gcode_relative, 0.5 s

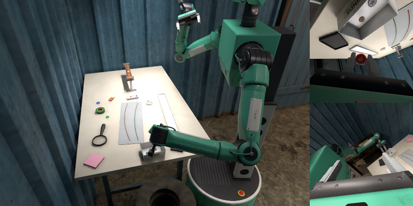R 349 -97 554, -1 96 -28, 94 -9 -34, 110. L 486 340 113, -4 -76 -65, 81 -40 42, 31. Camera 459 1165 851, 6 -83 -55, -100 -6 -2

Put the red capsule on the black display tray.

T2 G91 G1 X-42.7 Y-17.0 Z-6.0 A15.2 B-9.6 C-11.3 S21.1
